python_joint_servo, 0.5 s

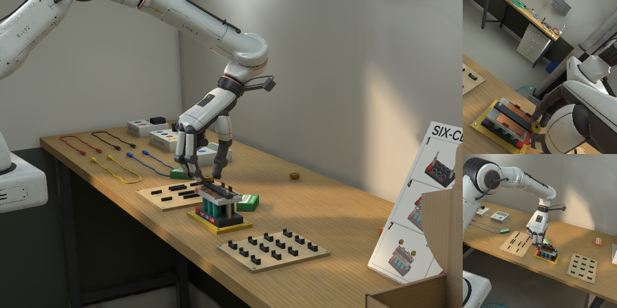R joints 21 42 81 -47 113 129, 519 -239 104, 1 0 -100, -100 7 -1, 24, tips 20 44 177, 34 91 179, 9 86 177, -14 61 79, -31 59 73. Torso joints 510. Camera -331 -1728 567, 51 83 -24, 85 -53 -3
arm.servo_j([0.369, 0.732, 1.412, -0.813, 1.965, 2.249])
arm.gripper.move(0.024)
arm.move_thumb(0.020, 0.044, 0.177)
arm.move_index(0.034, 0.091, 0.179)
arm.move_middle(0.009, 0.086, 0.177)
arm.move_ring(-0.014, 0.061, 0.079)
arm.move_little(-0.031, 0.059, 0.073)
torso.move(0.510)

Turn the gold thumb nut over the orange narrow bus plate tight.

arm.servo_j([0.222, 0.477, 1.841, -1.044, 1.390, 1.920])
arm.gripper.move(0.026)
arm.move_thumb(0.020, 0.043, 0.177)
arm.move_middle(0.009, 0.090, 0.178)
arm.move_ring(-0.014, 0.059, 0.087)
arm.move_little(-0.031, 0.057, 0.078)
